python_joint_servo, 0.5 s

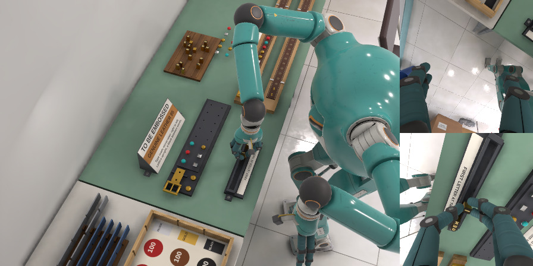R joints 144 25 -104 99 113 -63 93, 404 95 68, 4 -2 -100, 100 2 4, 8, tips 0 -13 145, 12 10 146, -12 14 147. L joints -22 95 79 109 -72 115 -66, 330 480 234, 0 0 -100, 0 -100 0, 126, tips 0 75 145, 12 -74 147, -12 -74 147. Torso joints 367. Base. Camera 634 978 1394, -5 -60 -80, -100 9 0
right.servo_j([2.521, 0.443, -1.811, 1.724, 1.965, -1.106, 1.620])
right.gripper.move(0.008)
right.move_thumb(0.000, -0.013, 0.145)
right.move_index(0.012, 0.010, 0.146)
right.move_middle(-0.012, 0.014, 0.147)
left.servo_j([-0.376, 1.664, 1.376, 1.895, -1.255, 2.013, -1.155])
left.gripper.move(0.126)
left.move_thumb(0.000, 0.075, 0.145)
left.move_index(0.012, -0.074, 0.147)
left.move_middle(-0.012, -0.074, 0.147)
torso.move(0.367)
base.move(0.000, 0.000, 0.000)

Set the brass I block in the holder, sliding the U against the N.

right.servo_j([2.517, 0.435, -1.818, 1.727, 1.950, -1.098, 1.629])
right.gripper.move(0.000)
right.move_thumb(0.000, -0.010, 0.145)
right.move_middle(-0.012, 0.009, 0.145)
